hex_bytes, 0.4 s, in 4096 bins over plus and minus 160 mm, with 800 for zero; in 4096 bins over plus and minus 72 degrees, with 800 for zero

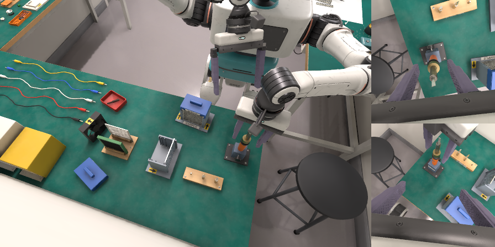R 165 509 425, 10 87 -49, -98 0 -20, 128. L 196 589 279, 0 100 0, -91 0 41, 66. Base. Camera 735, 0 87 50, 100 0 0

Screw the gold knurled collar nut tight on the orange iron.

800800800800800800006802800582800800800743800800800
